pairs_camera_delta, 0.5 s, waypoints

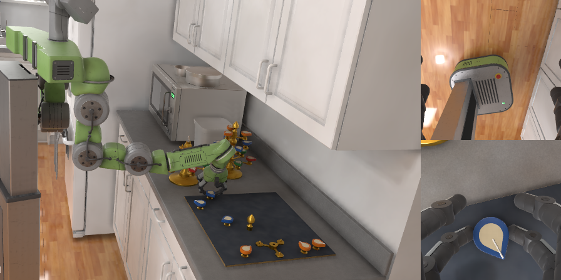R 0 198 1908, -18 62 76, 98 8 16, 45, tips 18 -31 146, 18 31 147, -18 24 146, -18 -24 146. L -785 -29 2268, -13 93 35, 91 -2 41, 126, tips 18 74 147, 18 -74 147, -18 -74 147, -18 74 147. Base. Camera 893, 13 -93 -35

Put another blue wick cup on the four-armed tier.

R: position x=-27 y=-96 z=+9 rotation rx=-0.9 ry=+5.5 rz=+1.9 grip=+1 thumb thumb_x=+0 thumb_y=+0 thumb_z=+0 index index_x=+0 index_y=+0 index_z=+0 middle middle_x=+0 middle_y=-17 middle_z=-6 ring ring_x=+0 ring_y=+17 ring_z=-6 | L: position x=-1 y=+0 z=+1
